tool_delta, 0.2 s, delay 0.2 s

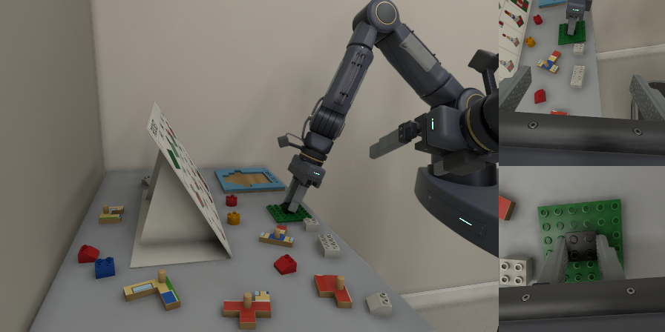R 120 336 823, -34 94 -8, -23 0 97, 31. L 258 129 519, -26 53 81, 96 24 15, 110. Base. Camera 367, 1 28 96, 100 -4 0

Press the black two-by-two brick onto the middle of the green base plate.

R500501500500500500516 L500500500 B500500500
